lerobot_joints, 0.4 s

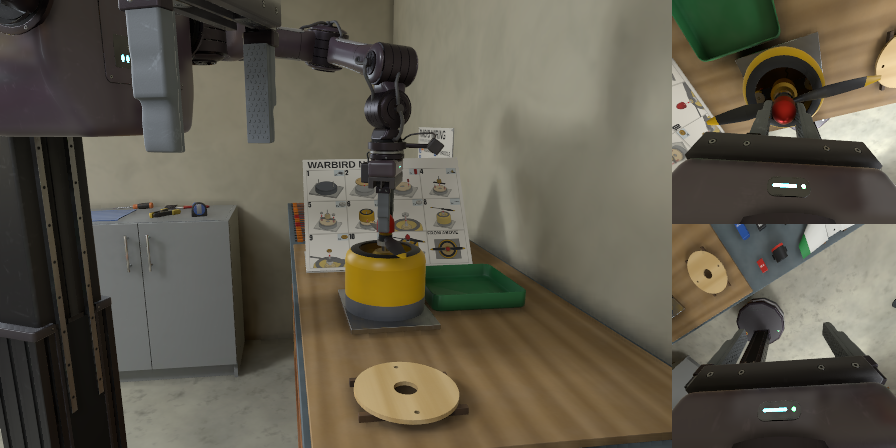R joints -22 134 25 119 -65 33 145, 421 -292 370, 0 0 -100, 0 -100 0, 110. L joints 91 61 -105 112 -77 -4 143, 423 268 187, 0 0 -100, 4 -100 0, 33. Torso joints 898. Base. Camera 592 -578 374, -29 93 -21, 95 30 -1
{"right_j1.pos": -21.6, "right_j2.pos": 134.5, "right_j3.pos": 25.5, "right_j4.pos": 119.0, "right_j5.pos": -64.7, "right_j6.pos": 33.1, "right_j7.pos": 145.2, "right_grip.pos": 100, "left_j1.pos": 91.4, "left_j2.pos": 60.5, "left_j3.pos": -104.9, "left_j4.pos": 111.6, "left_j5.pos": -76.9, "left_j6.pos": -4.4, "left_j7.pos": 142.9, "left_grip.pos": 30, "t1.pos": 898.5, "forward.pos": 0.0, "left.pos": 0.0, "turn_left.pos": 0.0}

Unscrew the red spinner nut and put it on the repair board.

{"right_j1.pos": -21.5, "right_j2.pos": 134.4, "right_j3.pos": 25.5, "right_j4.pos": 119.1, "right_j5.pos": -64.7, "right_j6.pos": 33.1, "right_j7.pos": 145.2, "right_grip.pos": 100, "left_j1.pos": 91.3, "left_j2.pos": 60.8, "left_j3.pos": -104.7, "left_j4.pos": 111.7, "left_j5.pos": -77.0, "left_j6.pos": -4.4, "left_j7.pos": 163.8, "left_grip.pos": 43, "t1.pos": 898.4, "forward.pos": 0.0, "left.pos": 0.0, "turn_left.pos": 0.0}
